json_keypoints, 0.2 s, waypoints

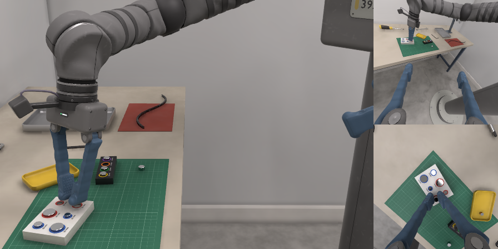R 687 -234 44, 17 4 -98, 22 -98 0, 10. L 397 109 223, 14 -85 -51, -97 -21 9, 124. Camera 947 347 409, -62 -69 -37, -75 67 0
{"right": {"points": [665.8, -238.8, 162.0, 683.3, -219.6, 43.9, 689.8, -248.7, 43.9]}, "left": {"points": [381.0, 211.4, 283.6, 327.3, 94.2, 229.2, 467.4, 124.5, 216.0]}}

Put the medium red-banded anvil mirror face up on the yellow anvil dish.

{"right": {"points": [665.3, -249.2, 170.5, 682.9, -230.3, 52.4, 689.2, -258.6, 52.4]}}
